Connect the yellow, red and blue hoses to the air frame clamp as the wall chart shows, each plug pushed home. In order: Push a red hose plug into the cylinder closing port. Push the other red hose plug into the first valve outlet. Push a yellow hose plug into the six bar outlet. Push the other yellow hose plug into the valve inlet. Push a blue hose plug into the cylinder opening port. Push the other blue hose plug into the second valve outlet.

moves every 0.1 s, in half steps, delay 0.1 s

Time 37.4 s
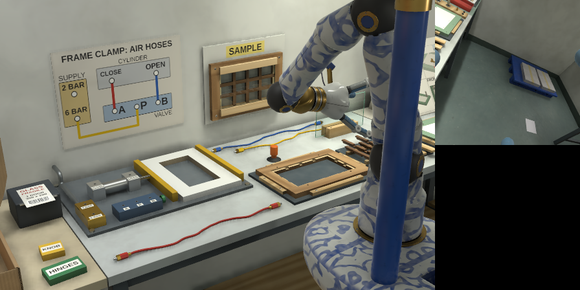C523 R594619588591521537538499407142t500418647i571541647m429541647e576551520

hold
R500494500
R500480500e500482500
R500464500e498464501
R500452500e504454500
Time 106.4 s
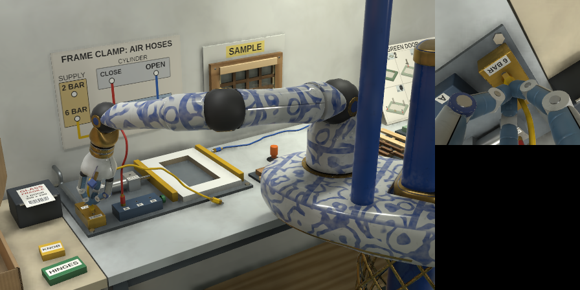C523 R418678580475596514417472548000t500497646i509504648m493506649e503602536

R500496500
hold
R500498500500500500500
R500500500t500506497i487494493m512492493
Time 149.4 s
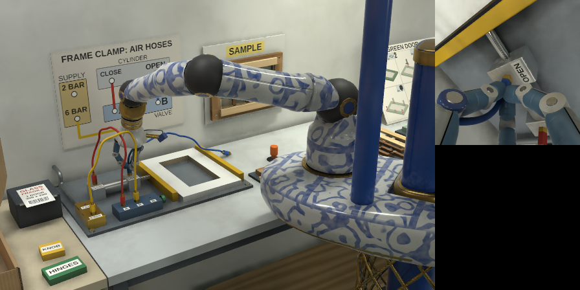C523 R433678633485596525449514415000t500490646i502502644m490505646e494592562

hold
R501510502
R501504502498500497500
R500496500
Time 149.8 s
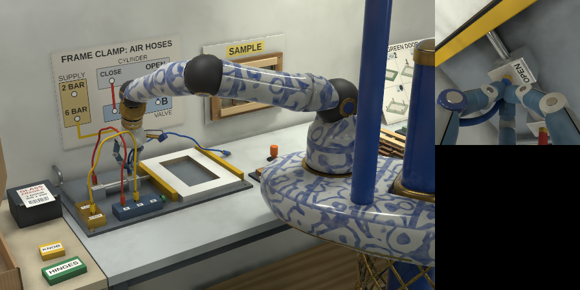C523 R433678633485596524449514415000t500490646i502502644m490506646e494591563

R502492499
Rt500507497i495496497m510494495
R500494500t500508496i493496496m511493494
Ri493495495m512493493
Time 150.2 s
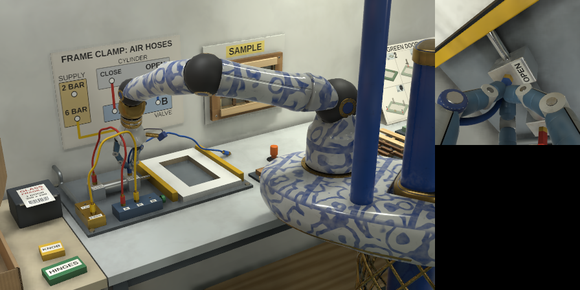C523 R433677633486596524449514415000t500490647i502502645m490506647e494591563

Rt500509496i492495495
hold
Rt500504497i498498497m507495495
Rt500496499i507504500m498500498
Rt500491500i514508502m492504500
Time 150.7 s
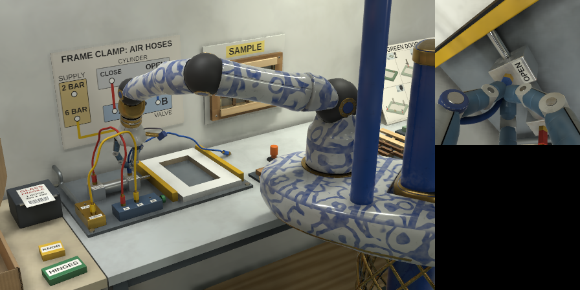C523 R433677633486596524449514415000t500490646i503502645m491506646e494591563

Rt500491501m491504501
Rt500493501m492504501
Rm497502500
Rt500499500i502501500
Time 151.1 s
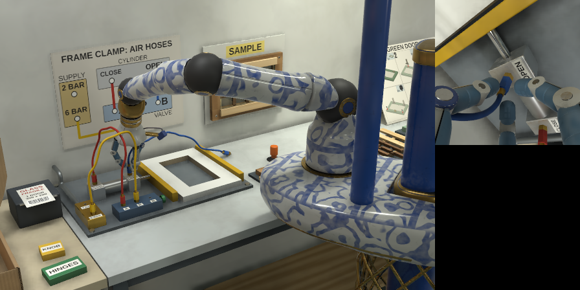C523 R433677633486596524449514415022t500480647i516509647m483510646e494591563

hold
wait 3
R502498499
R505494492
R510488485e506494482
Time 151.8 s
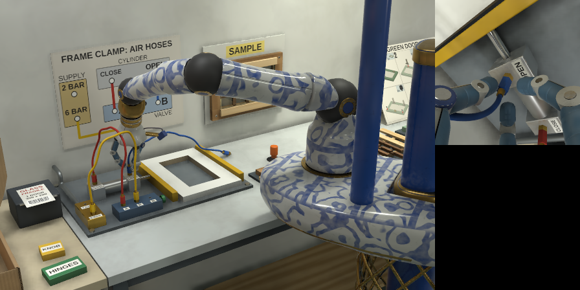C523 R434676632486596524449514415024t500480647i517510647m483510646e494590562

R515482475499502498500e511490472
R520476467
R525472468
R532474476501502497500t500497500i503501500m497501501
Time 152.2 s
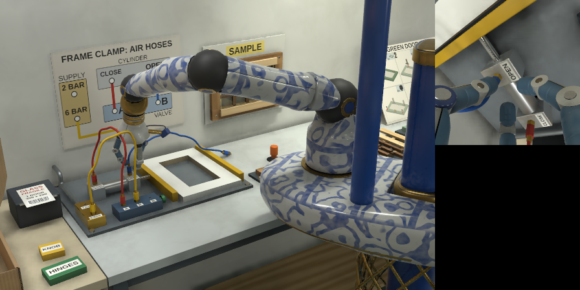C523 R438672626487596524449514415024t500480647i517510647m483510646e498586556

R540476497501504495500t500494500i505503500m495503501
R550478517501504495500m495503500e511482491
R561480535500506493500e507482503
R572480550501508490500e504480514
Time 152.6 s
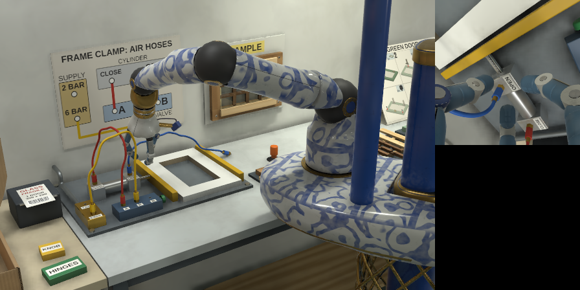C523 R449667629491596525446516417035t500474647i522513647m478513646e500581553

R580480562501510490500e500482523
R583482567501510490500e498486527
R581486572502510487500
R577494577502512487500
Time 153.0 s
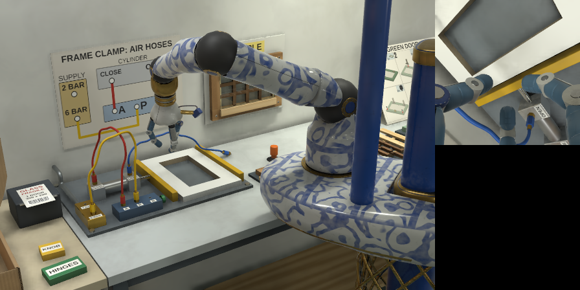C523 R466664643499597526442521421036t500474647i522513647m478513646e500577560

R573500582503514486500e481514549
R568506585506516482500e474530551
R562514587507516481500e471542557
R559520590506518482500e471548564
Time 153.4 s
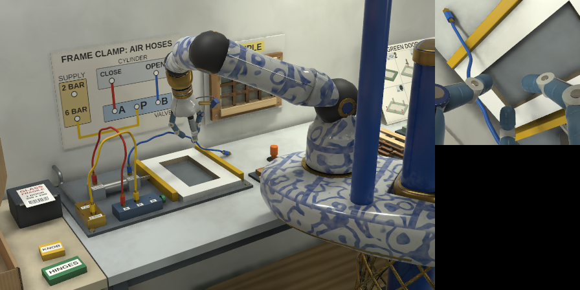C523 R481665662513595528437530429036t500474647i522513647m478513646e495582571

R554524593507518484500e474554569
R552526593509516483500e480554575
R551534588509516483500e485560575
R547542581507516484500e490566572
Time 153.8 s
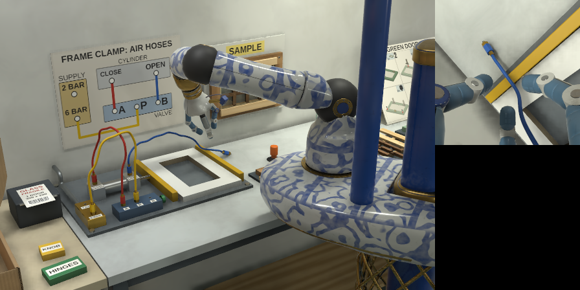C523 R492671682529591530432542439036t500474647i522513647m478513646e491594588

R536556560508514486500e492570556
R523566535507512489500e495566534
R514560515506508491500e495558519
R507548508506506494500
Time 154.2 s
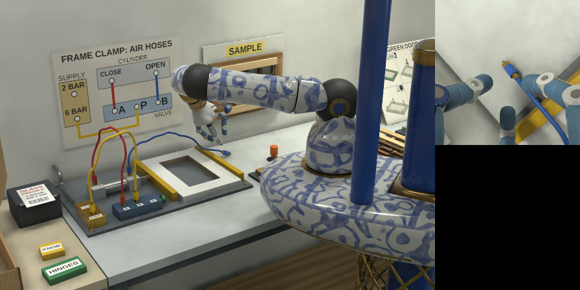C523 R498683691540586530432551447036t500474647i522513647m478513646e490608597

R502526503
hold
R502500499500500500500
hold
R500500500500502500500t500503500i498499500m502499500
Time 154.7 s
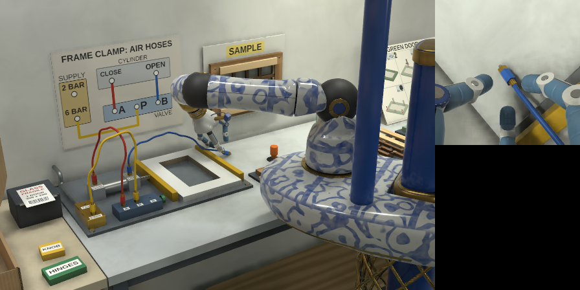C523 R499687692542585531431552449036t500474647i522513647m478513646e489611597

R499508503502512496500t500503499i497498499m502498499
R500516504503520493500t500506497i493496497m507496497
R502520503502516496500t500501500i499500500m500499500
R504520502t500503499i497498499m503498499
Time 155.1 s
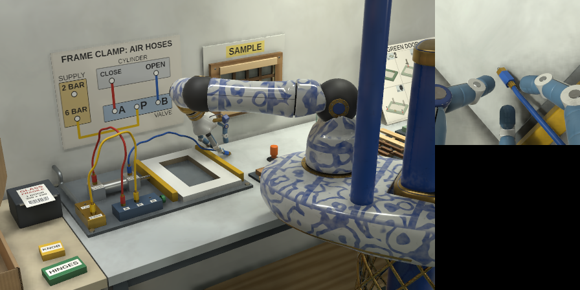C523 R499689692547583528429555457027t500478645i518510645m481511645e490616600

R503512501t500505499i495497498m505497498
Rt500499501i501500501m499501501
Ri503502502
hold
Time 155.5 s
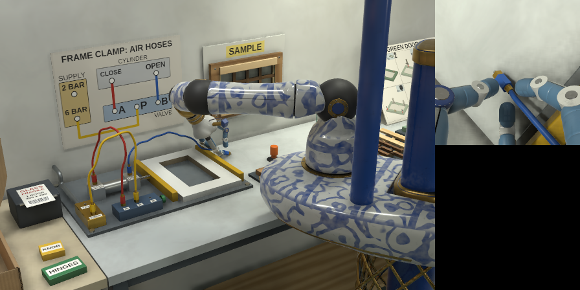C523 R499691692548583528428555458023t500480646i516509645m483510645e490616601

R500500500t500502500i499500501m500500501
R500504500t500502499i498499499m501499500
R500510500t500505498i493496497m506497498
R500512500500498500500t500501500i499499500m502499500
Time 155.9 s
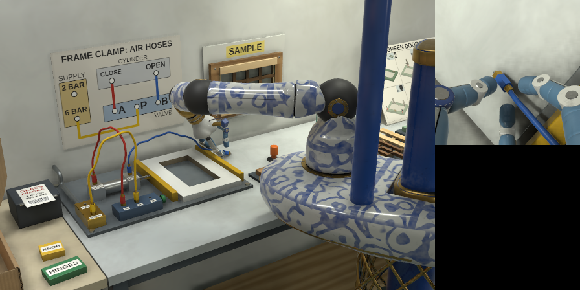C523 R499692692548583528428555458025t500480646i517510646m481511646e490617601

R500512500t500502500i497498499m503499499
R500510500t500504499i495498498m505497498
Rt500506498i492497497m507497497
R497508499
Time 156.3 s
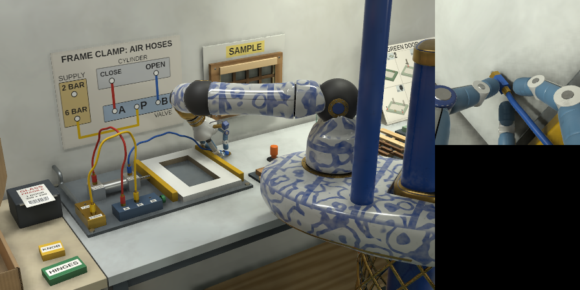C523 R499693693547584528428555457015t500484645i513505644m486507644e490617601

Rt500503499m504499499
R499506498t500501500i498502500m501501500
Ri499502500
Rt500501500i498502500
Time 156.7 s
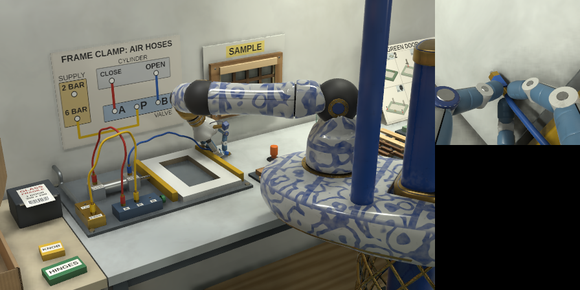C523 R499693693547584528428554457008t500486644i510503643m489504643e490617602

Rm501501500
hold
Ri498501500
Rt500502500
Rm502501500
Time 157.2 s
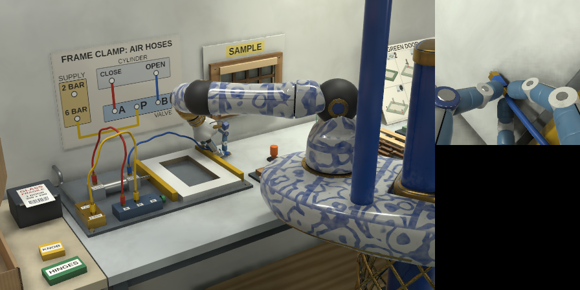C523 R499693693547584528428554457008t500487644i510503643m489504643e490617602

R496498498
R495490496i497501500
R492474495m503501500e498496492
R492462495t500502499e497490488
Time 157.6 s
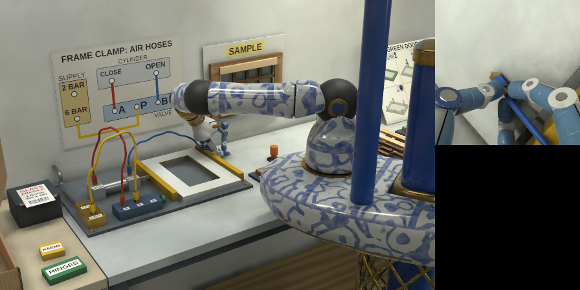C523 R498692692547584528428555457007t500488645i509504644m489505644e490616600

R492460495i497499499m503499500
R493466497m503499499
R495478499t500501500
R500494500i496499498
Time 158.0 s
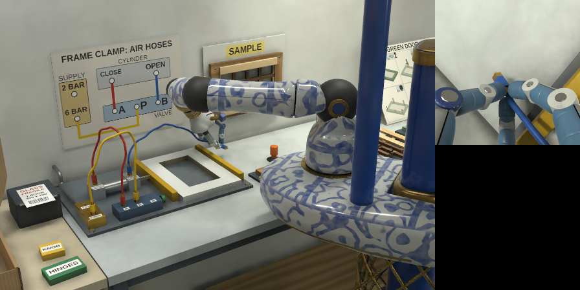C523 R497684691547584528428555457006t500490644i509504645m490505645e490613599

Rm503499499
R500500500
hold
hold
hold
Rt500501500
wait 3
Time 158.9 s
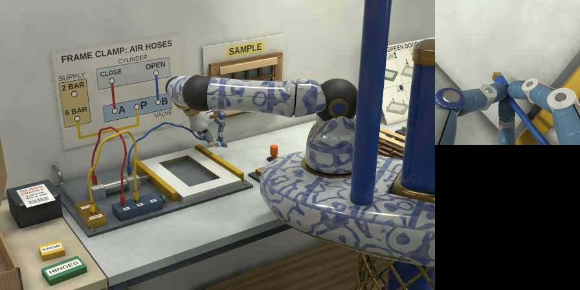C523 R497684691547583528428555457004t500491644i509504645m490505644e490613599

R504490479501504506500i495499498m504499498
R506480459503510512500
R507472438502514520500
R508468425502516522500m504499499e499444426
